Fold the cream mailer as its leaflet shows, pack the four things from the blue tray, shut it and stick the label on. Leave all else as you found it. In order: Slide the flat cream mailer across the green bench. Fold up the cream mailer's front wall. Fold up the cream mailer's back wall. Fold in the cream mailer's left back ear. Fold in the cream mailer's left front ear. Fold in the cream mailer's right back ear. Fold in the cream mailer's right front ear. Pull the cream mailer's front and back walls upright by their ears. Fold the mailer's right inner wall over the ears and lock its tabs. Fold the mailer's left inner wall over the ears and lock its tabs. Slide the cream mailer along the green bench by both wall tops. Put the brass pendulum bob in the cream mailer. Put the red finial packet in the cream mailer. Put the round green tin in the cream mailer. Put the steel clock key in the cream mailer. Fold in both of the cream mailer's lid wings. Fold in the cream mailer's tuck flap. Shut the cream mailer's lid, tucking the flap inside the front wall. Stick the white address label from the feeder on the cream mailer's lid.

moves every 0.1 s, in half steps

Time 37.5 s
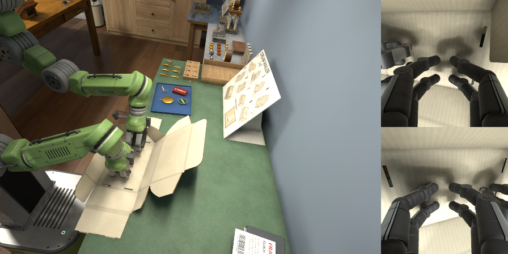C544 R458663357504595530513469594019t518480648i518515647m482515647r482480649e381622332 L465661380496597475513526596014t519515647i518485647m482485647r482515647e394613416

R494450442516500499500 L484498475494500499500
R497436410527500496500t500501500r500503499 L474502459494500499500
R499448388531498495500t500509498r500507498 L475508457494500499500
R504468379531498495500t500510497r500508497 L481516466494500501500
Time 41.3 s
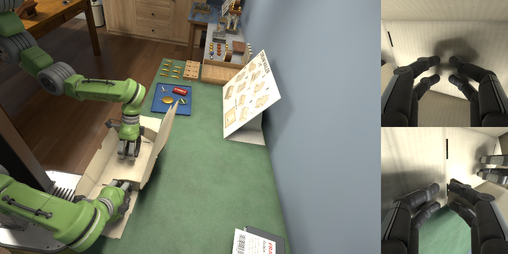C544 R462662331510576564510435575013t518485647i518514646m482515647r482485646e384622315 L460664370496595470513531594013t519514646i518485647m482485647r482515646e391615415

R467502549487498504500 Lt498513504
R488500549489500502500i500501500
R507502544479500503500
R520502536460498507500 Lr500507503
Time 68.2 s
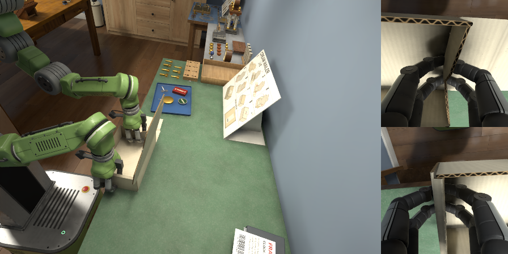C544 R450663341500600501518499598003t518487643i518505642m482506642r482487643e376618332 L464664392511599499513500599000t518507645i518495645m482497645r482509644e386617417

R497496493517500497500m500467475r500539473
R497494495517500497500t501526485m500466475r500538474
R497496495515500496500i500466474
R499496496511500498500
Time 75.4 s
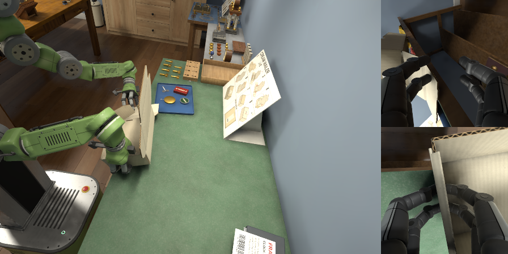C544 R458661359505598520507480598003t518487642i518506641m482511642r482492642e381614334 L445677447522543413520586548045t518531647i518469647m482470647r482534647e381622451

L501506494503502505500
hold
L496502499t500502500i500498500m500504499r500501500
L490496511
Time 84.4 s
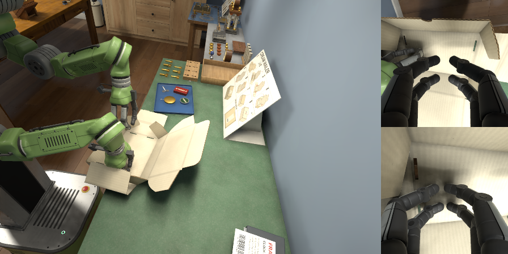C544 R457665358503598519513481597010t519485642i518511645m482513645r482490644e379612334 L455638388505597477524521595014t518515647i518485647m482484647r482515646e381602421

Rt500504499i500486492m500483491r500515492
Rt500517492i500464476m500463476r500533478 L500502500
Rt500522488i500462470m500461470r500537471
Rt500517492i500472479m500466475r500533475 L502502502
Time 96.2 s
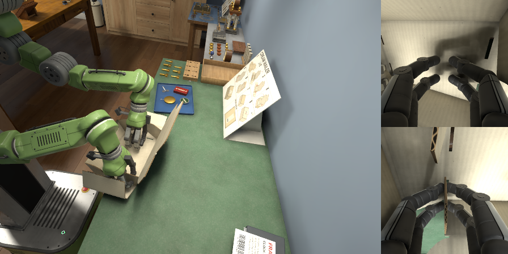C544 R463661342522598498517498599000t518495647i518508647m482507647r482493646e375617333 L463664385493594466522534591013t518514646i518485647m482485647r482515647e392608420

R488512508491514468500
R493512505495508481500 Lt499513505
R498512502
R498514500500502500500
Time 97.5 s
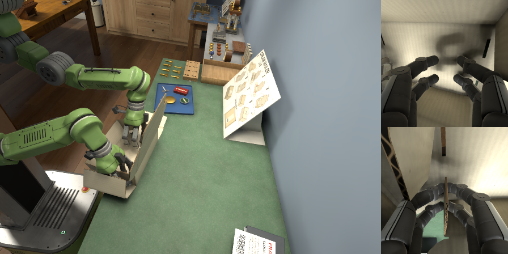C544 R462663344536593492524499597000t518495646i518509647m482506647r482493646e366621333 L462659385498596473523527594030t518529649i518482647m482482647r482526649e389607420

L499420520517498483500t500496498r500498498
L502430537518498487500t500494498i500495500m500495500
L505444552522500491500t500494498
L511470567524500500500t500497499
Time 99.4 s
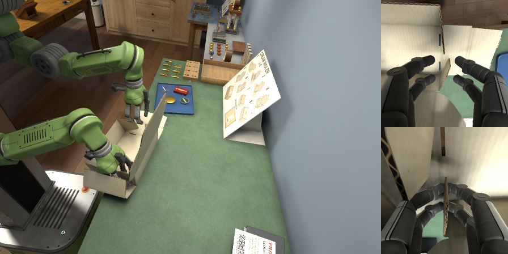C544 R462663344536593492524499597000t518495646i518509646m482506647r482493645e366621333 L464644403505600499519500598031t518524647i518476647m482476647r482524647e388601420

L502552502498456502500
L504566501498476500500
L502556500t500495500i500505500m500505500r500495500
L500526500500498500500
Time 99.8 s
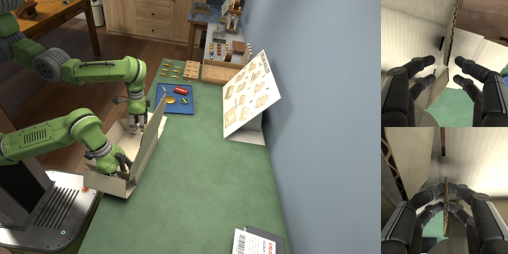C544 R462663344536593492524499597000t518495646i518509646m482506647r482493645e366621333 L464656404505600499499501600029t518523647i518477647m482477647r482523647e387605420

Lt500495500i500505500m500505500r500495500
Lt500495500i500505500m500505500r500495500
Lt500495500i500505500m500505500r500495500
Lt500495500i500505500m500505500r500495500
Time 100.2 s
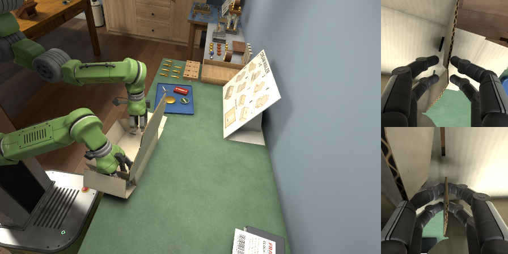C544 R462663344536593492524499597000t518495646i518509646m482506647r482493645e366621333 L464657404505600499498501600015t518516647i518484647m482484647r482517647e387605420

Lt500495500i500505500m500505500r500494500
Lt500495500i500505500m500505500r500494500
Lt500495500i500505500m500505500r500494500
Lt500495500i500505500m500505500r500494500
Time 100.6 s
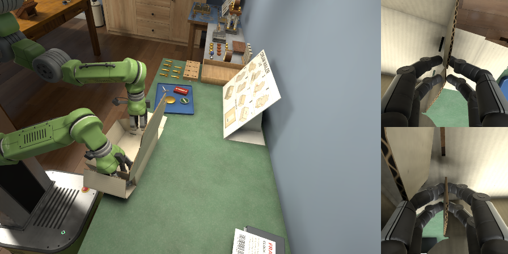C544 R462663344536593492524499597000t518495646i518509646m482506647r482493645e366621333 L464657404505600499498501600003t518509647i518490647m482490647r482511647e387605420

Lt500495500i500505500m500505500r500494500
Lt500499499i500502499m500502499r500497498
Lt500495497i500508496m500509496r500491495
Lt500491495i500514492m500515492r500485492
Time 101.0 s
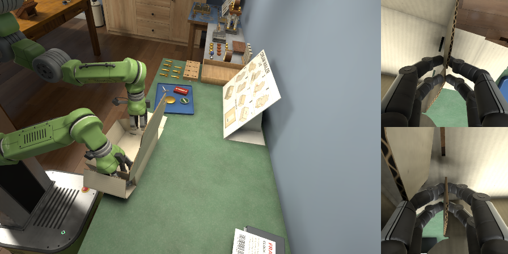C544 R462663344536593492524499597000t518495646i518509646m482506647r482493645e366621333 L464657404505600499499501600000t518507646i518492647m482491647r482509647e387605420

Lt500489494i500517491m500517491r500483491
Li500515493r500483492
L503504494500506498500t500490495
L509512485500514498500
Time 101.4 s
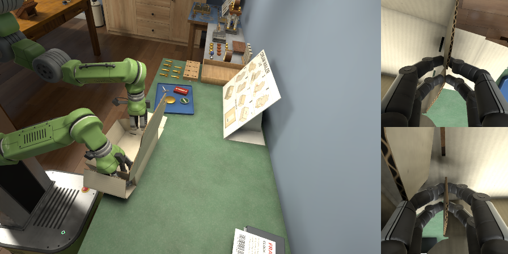C544 R462663344536593492524499597000t518495646i518509646m482506647r482493645e366621333 L465657403505600499500501600000t518507646i518493646m482492646r482508646e387606420

L510518479500520500500m500516493
L508524477502522500500
Rt500510496i500481491m500484493r500516493 L506532479502522500500i500515493m500513495
L503536480500520500500
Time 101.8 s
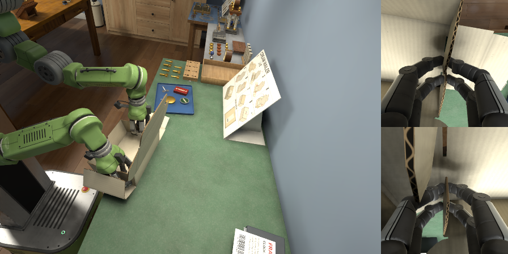C544 R462663343537593492524499597000t518496646i518509646m482506647r482492646e366621333 L467659399506600499516500599000t518506645i518493646m482494645r482508646e390607419

L502536486500516502500
L499536494
L498536500
L496532501m500515493
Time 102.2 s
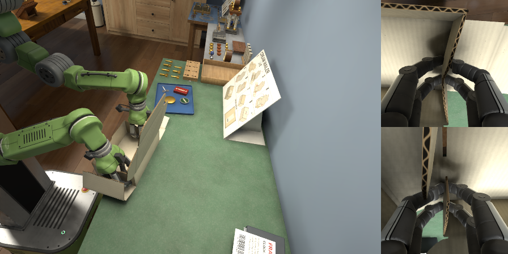C544 R462663343537593492524499597000t518496647i518509647m482506647r482492646e366621333 L467663397506600498523500597000t518506645i518493646m482493645r482507645e390608418

L496532501
hold
hold
L496528501501500504500
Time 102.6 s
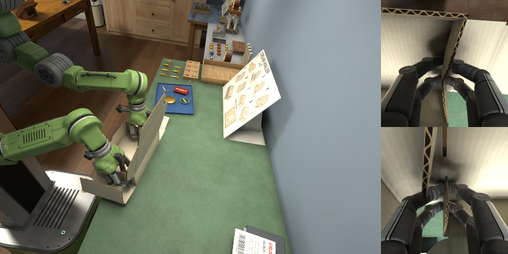C544 R462663343537593492524499597000t518496647i518509647m482506647r482492646e366621333 L467663397507600498523500597000t518506645i518493646m482493645r482506645e390609418

hold
hold
L496526501
R500510498 L496516501
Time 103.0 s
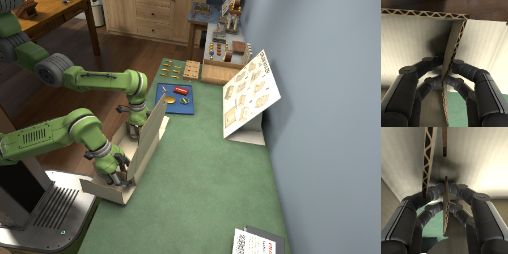C544 R462663343537593492524499597000t518495647i518509647m482506647r482492646e366621333 L467663397507600498523500597000t518506645i518493646m482493645r482506645e390609418

R500506498 L496508501
R501504496498496502500 L494508499501498504500
R503504492498494502500 L490508496502496502500
R506504487500492502500 L486510489500492502500
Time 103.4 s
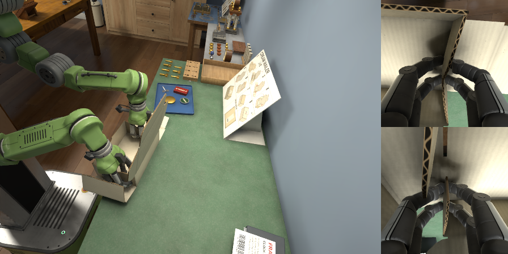C544 R462663343536593492522499597000t518496647i518509647m482506647r482492646e366621333 L467663397506600499522500598000t518506645i518493646m482493645r482507645e390608418

R507504481500488500500 L482510485500488502500
R508504477500486500500 L481510483502486502500
R510504477500484502500 L481510481502486502500
R512506478498486502500 L481510481500486502500
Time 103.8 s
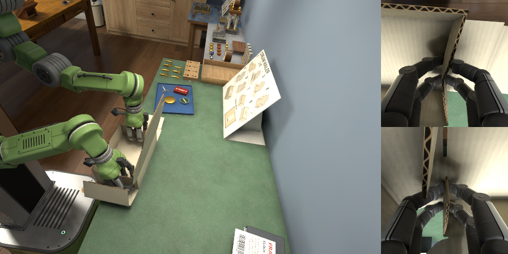C544 R465663339537593496513499599000t518496647i518509647m482506647r482492646e367621331 L464663393506600500512500599000t518506645i518493646m482493645r482507645e388608417

R511506482498486502500 L483510483500488502500
R507506485500490502500 L486510487500492502500
R504506488500494500500 L489512490500494502500
R501508492 L491520494
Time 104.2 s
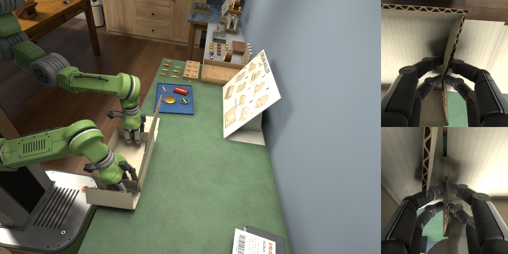C544 R467663337537593499506499600000t518496647i518509647m482506647r482492646e368621331 L462663391506600499505500600000t518506645i518493646m482493645r482507645e386608417

R499510496 L492528499
hold
L494526501
hold
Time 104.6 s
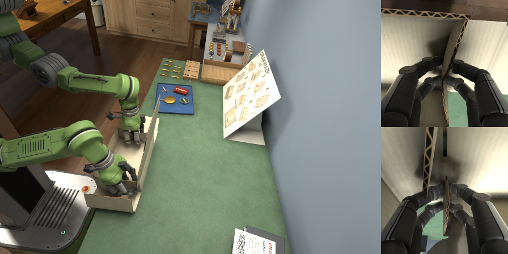C544 R467663337538593499506499600000t518496647i518509647m482506647r482492646e368621331 L462663390507600499505501600000t518506645i518493646m482493645r482506645e386608417

hold
Rm500485492
Rt500505498i500491496m500492497r500508497 Lt501481489i500528483m500527484r500472484
Rt500499500i500500501m500500501r500500501 Lt501471480i500541468m500540470r500460470
Ri500501500m500501500r500499500 Lt501469478i500544464m500542466r500457466
R498512498t500498500i500502500m500501500r500498500
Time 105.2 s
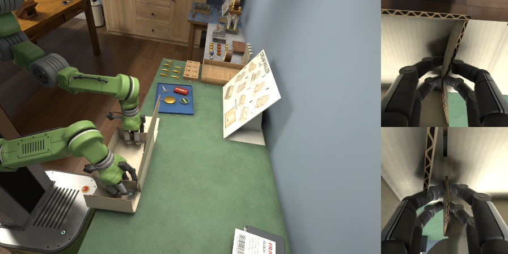C544 R467663336538593499506499600000t518496646i518510647m482508648r482491646e368621331 L462664390507600499505501600000t518505645i518493645m482494644r482506644e386608417

Rt500497500i500503500m500502499r500498499 Lm500542467
Rt500495500i500504500m500503499r500497499
R498510498t500486501i500511501m500510499r500491500
Rt500478501i500518501m500513499r500486501
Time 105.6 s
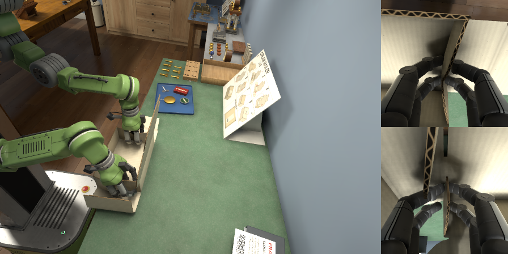C544 R467663336537593499506499600006t518492644i518514645m482514647r482485646e369622331 L462664390507600499505501600000t518505645i518493645m482494644r482506644e386608417

Rt501470501i500525501m500516500r500483501
R498510498500498502500t501471501i500523500m500511500r500489500
Rt501480500i500519500r500496500
R500508500t500494501i500505501
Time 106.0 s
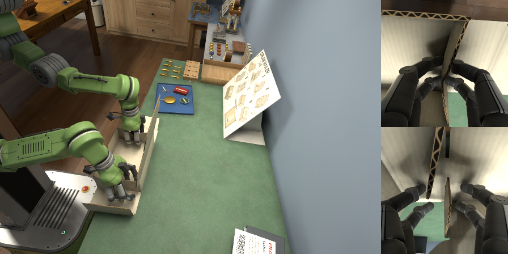C544 R466663336537593499505499600057t519462645i518535645m482527647r482472646e369621331 L462664390507600499505500600000t518505645i518493645m482494644r482506644e386608417

Rt500505502i500499502
Rt500510502i500497502
Ri500496501
Rt500505500i500495500
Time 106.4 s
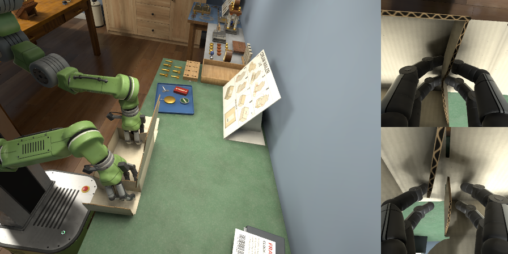C544 R466663336537593498505500600049t519468647i518533647m482527647r482473646e369621331 L462664390507600499505501600000t518505645i518493645m482494644r482506644e386608417

Rt500505500i500495500
Ri500495500
R500512502500500500500i500495500
Ri500495500
Rt500506498i500493498m500493498r500507498
R500512500t500513496i500483496m500484495r500516495
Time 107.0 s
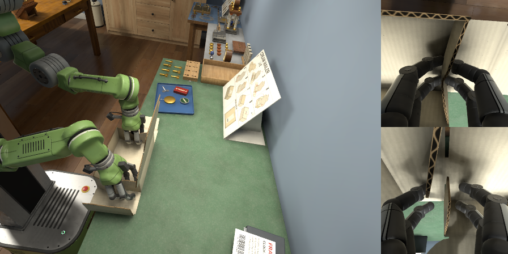C544 R466663336537593498505500600044t518471647i518531646m482526646r482474646e369621331 L462664390507600499505501600000t518505645i518493645m482494644r482506644e386608417

Rt500518495i500476493m500477492r500523492
Ri500483495m500485495r500515495
R494502501501500506500t500492503i500510504m500514505r500485505
R479494494502502514500t500484505i500517506m500521507r500479507
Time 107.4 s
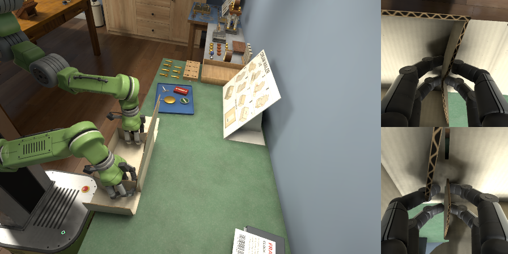C544 R466664336535594498505500600014t518485643i518515643m482512642r482489642e369621331 L462664390507600499505501600000t518505645i518493645m482494644r482506644e386608417

R466492494502504523500t500482505i500516505m500519505r500482505
R459496501501504529500t501489502i500506501m500507501r500494501
R467498513502504523500t501494501i500500499m500500499
R488500524502502512500t501498500
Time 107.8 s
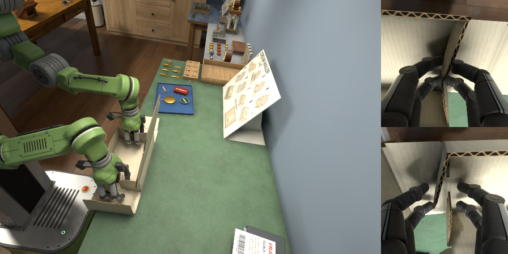C544 R458663336519598499509499600046t519467648i518528647m482528647r482473647e371618331 L462664390507600499505500600000t518505645i518493645m482494644r482506644e386608417

R499500530t500503500
R503500531t500505499
R502500523t499506499
hold
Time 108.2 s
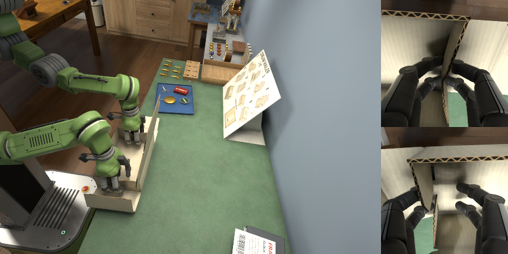C544 R458663342517599499509500600041t519470647i518527646m482527646r482473647e373617332 L462664390507600499505501600000t518505645i518493645m482494644r482506644e386608417

R501492496 L492522501502500502500
R500480488 L492524501501500496500
R498458488e505494497 L492526501499500492500e487510504
R495434491 L490524500500500490500
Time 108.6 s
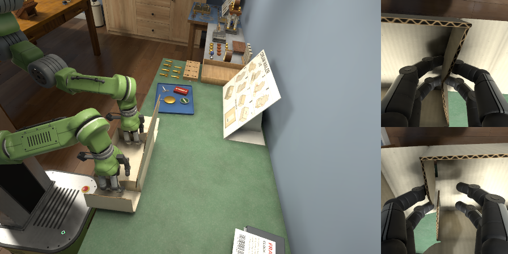C544 R457658341517598499509499600039t518472647i518527646m482527646r482473647e373616332 L462664390512599499505500600000t518505645i518493645m482494644r482506644e383609417

R495418495502500502500 L492524501499500492500e477526506
R493416495505500505500
R490420486517498507500
R486430473531496509500
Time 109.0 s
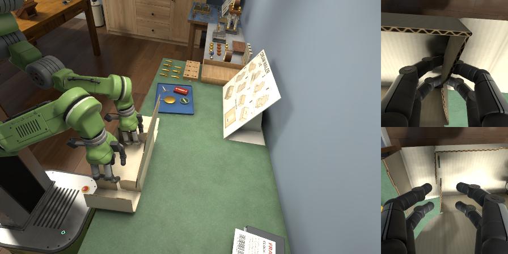C544 R456640339515599505508493599039t518473647i518527646m482527646r482473647e375608331 L462664390516599498505501600000t518505644i518493645m482494644r482506644e381612418

R484454451548496506500t500499500i500501500m500502500r500499500
R482484428565496501500t501500500m500501500
R481502418576496497500t500498500i500502500m500502500r500497500
R480508415578496493500i500502500m500502500r500498500
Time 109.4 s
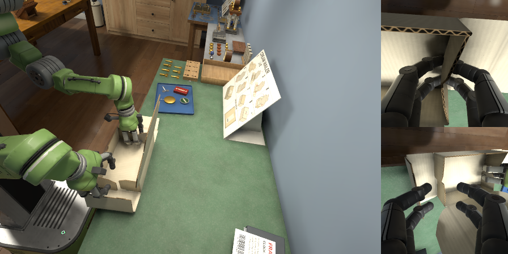C544 R452634327514587548505451587041t519472647i518528646m482528646r482471647e374602320 L462664390516599498505501600000t518505644i518493645m482494644r482506644e381612418

R486504437558498494500
R494500473
R498500498504500499500
hold
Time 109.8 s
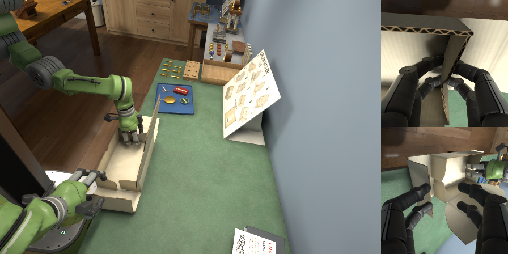C544 R450635319516571569502430572043t518470647i518530646m482530646r482470647e374602314 L462664390516599499505501600000t518505644i518493645m482494644r482506644e381612418

Rt500501500r500501500
R500506486499498504500t500502500i500499500m500499500r500502500
R498518463499498506500t500509498i500488498m500488498r500513497
R496530451499496506500t500503500i500498500m500498500r500503500
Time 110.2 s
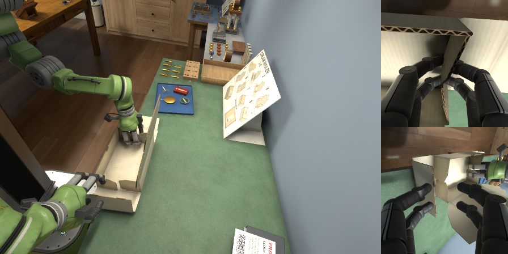C544 R449636316514571569503430572037t518474646i518527646m482527646r482474646e375601312 L462664390516599498505501600000t518505644i518493645m482494644r482506644e381612418

R496538453499496508500t500504500i500496500m500496500r500504500
R498546465497498508500t500504501i500497501m500497501r500503501
R497556481497498506500
R497562491497498506500t500505500i500496500m500496500r500504500
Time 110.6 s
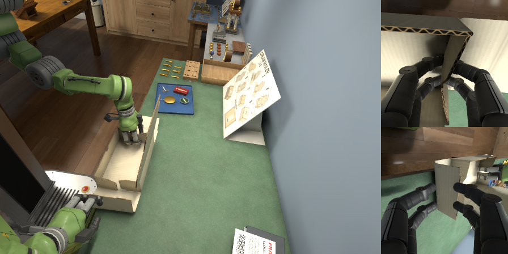C544 R448646308508572569505431572026t518480647i518522647m482522647r482479646e379602307 L462664390516599499505501600000t518505644i518493645m482494644r482506644e381612418

R501562496t500505500i500495500m500495500r500505500
R502556502497500504500t500505500i500495500m500495500r500505500
R500544510i500495500m500495500
R499532518498500502500t500504498i500495498m500495498r500505498
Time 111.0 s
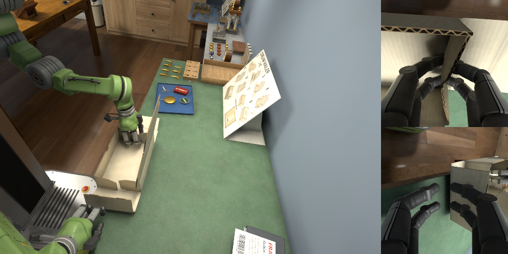C544 R448658308505573568506432573015t518485647i518516647m482517647r482485646e381608307 L462664390516599499505501600000t518505644i518493645m482494644r482506644e381612418

R500522522t500509496i500488495m500488495r500512495
R502514523t500499500i500500501m500499500r500500501
R503506521i500503502m500503502r500496502
R503496519502500498500m500505503
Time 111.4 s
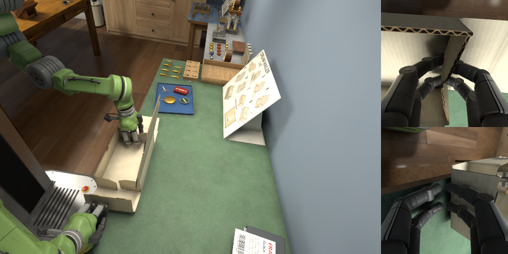C544 R449662312505573568506432573009t518487646i518513646m482512645r482488646e380611309 L462664390516599499505501600000t518505644i518493645m482494644r482506644e381612418

R503486519506500499500t500498501i500503501m500503501r500497501
R503478519510500500500t500498500i500503500m500503500r500498500
R504476523512500500500t500499500r500499500
R505476529514500498500t500497500i500506501m500506501r500497500
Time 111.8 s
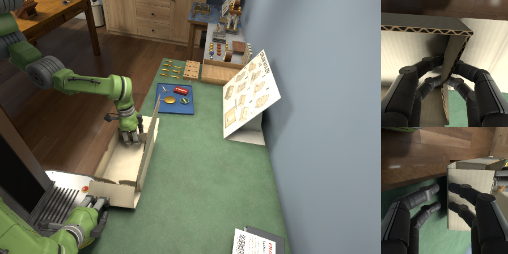C544 R450657316506569572506428569014t518484646i518514646m482514645r482485646e380609310 L462664390516599499505501600000t518505644i518493645m482494644r482506644e381612418

R505478533514500498500t500499500r500498500
R504480537514500500500t500496500i500509501m500508501r500496500
R506484539514500500500i500505501m500505501
R505490531510500500500t500497500i500501500m500501500r500497500
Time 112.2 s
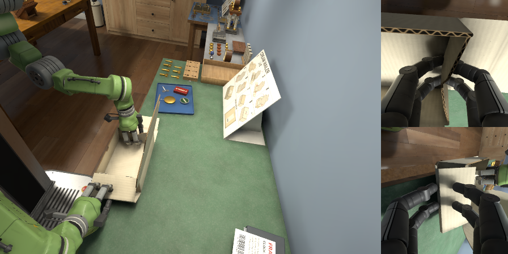C544 R451653324506561579505421561025t518481646i518522647m482522647r482481646e380608311 L462664390516599499505501600000t518505644i518493645m482494644r482506644e381612418

Rr500498500
R501498504502500498500i500498500m500498500
hold
Rt500503500i500495499m500495499r500504499
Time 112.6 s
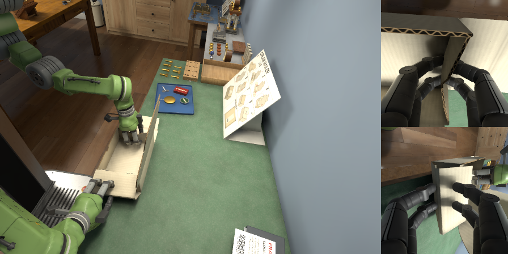C544 R451652326507559581505419559026t518479646i518521647m482521647r482479646e379608311 L462664390516599499505501600000t518505644i518493645m482494644r482506644e381612418

Rt500505499i500492498m500492498r500508498
R501502504508500499500t500502499i500497499m500497499r500503499
R505502509522500500500t500499500i500502501m500502501r500499501
R505496517t500497501i500504501m500504501r500497501
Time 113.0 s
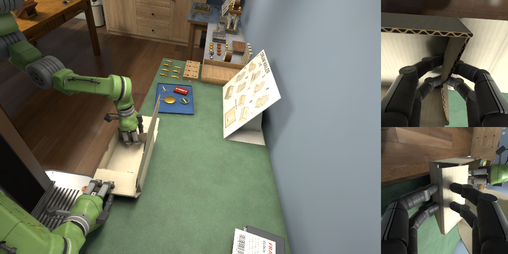C544 R451652327506552585505415552020t518481646i518517646m482517646r482482646e381608310 L462664390516599498505501600000t518505644i518493645m482494644r482506644e381612418

R504492523500500500500t500499501i500503501m500503501r500498501
R501490529488500500500r500499500
R501490533486500500500
R503494533486500500500 L491518503500500500500
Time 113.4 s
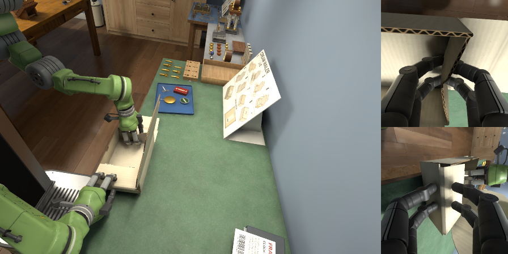C544 R452650332507557582505418556024t518480647i518520647m482520647r482480647e379609314 L462664390516599499505501600000t518505644i518493645m482494644r482506644e381612418

R503498529488500502500 L491512503500500498500
R501500520t500499500 L491506503501500496500
R498502512t500500499 L491498503499500494500
R497504508500500500500r500501500 L492498501499500494500
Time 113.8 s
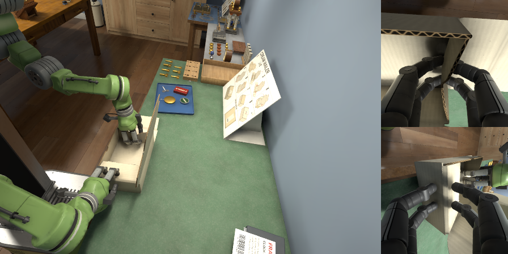C544 R453651336506561579506421561024t518480646i518520647m482520647r482479646e377609316 L462663390519598498505501600000t518505645i518493645m482494644r482506644e378612419

R497504506498500500500
R497508504496500499500i500496499m500496499r500502500 L496502499
R500512502494500499500t500505499i500490497m500489497r500508498
R500516502494500501500
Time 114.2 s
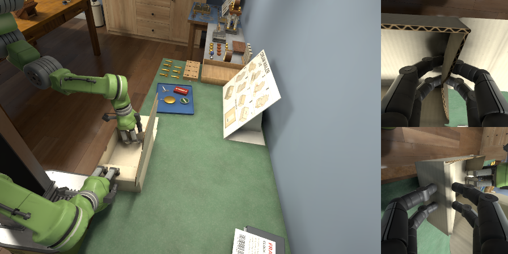C544 R452652336506563577505422563023t518481646i518519647m482520647r482480646e377610317 L462663390520598499505501600000t518505645i518493645m482494644r482506645e378613419

R497516504492500501500i500491497r500507498
R496510510471500503500t500501500
R497504518442498506500 Li500543465m500542466r500457465
R498502522428498508500i500497499m500497499r500501500
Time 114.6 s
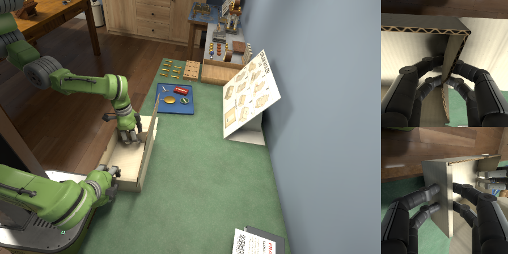C544 R453653337504580560507440579014t518485645i518515646m482516646r482485644e376609321 L461663390520598499505500600000t518505645i518493645m482494644r482506645e378612419

R498504522426500506500i500502501m500502501r500499500
R499508518432500505500t500499500i500504501m500504501r500498500
R499514516440500504500t500501500r500499500
R500522512455500503500t500501499i500502500m500502500r500499500
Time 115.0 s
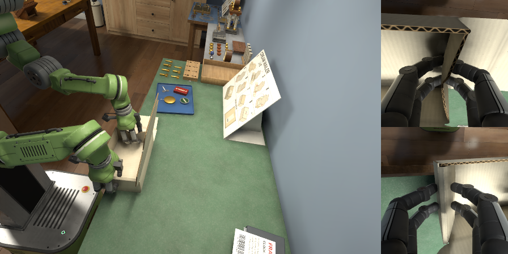C544 R453655339500599514508486599020t518482645i518518646m482519647r482482645e377608329 L461663390520598499505500600000t518505645i518493645m482494644r482506645e378612419

R500526510469500501500t500500499i500502500m500502500r500499500
R499532508484500501500t500496500i500507500m500507500r500494501
R497534506i500505500m500505500r500495501
R498528502t500497501i500506500m500505500r500495501
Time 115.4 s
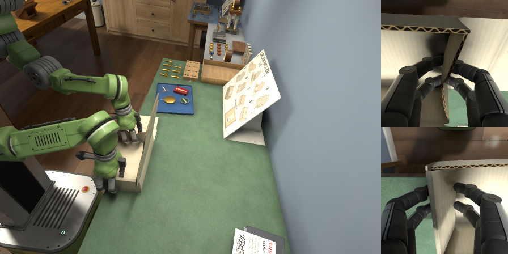C544 R453661340499600500508501600030t518477646i518523646m482525647r482477646e377610332 L461663390520598499505501600000t518505645i518493645m482494644r482506645e378612419

R498518500t500496501i500501500m500501499
R498512498492500501500t500498501i500501500r500503501
R499508496482500501500
R499502496490500500500m500501500r500504500
